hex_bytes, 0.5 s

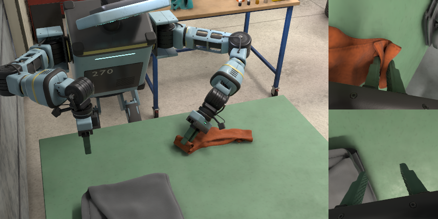R -264 927 1075, 2 100 -9, -24 9 97, 61. L 81 1062 1242, -58 64 -50, -49 -77 -41, 13. Base. Camera 1091, 0 59 81, 100 0 0

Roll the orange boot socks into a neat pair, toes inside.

8008008008008008007238087CA774A098058079CD800800800
